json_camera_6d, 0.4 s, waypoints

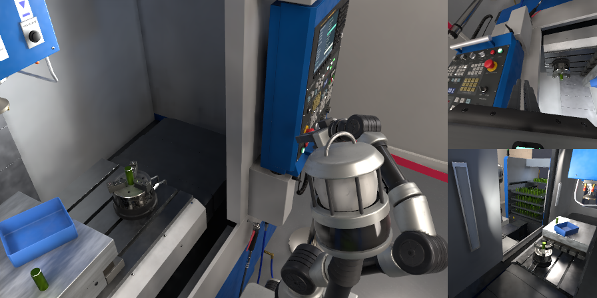R 262 -36 1311, -44 9 89, -81 40 -44, 8. Camera 1121, -1 -77 -64
{"arm": {"position": [0.262, -0.036, 1.311], "rotation": [0.393, 0.913, 0.107, -0.806, 0.398, -0.437], "gripper": 0.008}}

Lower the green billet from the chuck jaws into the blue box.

{"arm": {"position": [0.158, 0.000, 1.334], "rotation": [0.465, 0.885, 0.018, -0.792, 0.425, -0.438], "gripper": 0.013}}
